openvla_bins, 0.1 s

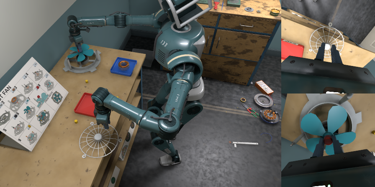R -421 -307 1553, 1 66 75, 54 63 -56, 26. L -161 149 1093, 2 66 75, -12 75 -65, 20. Base. Camera 1065, -2 -66 -75

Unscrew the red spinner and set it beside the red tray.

128 129 129 128 123 123 0 128 128 128 128 128 128 46 128 128 128
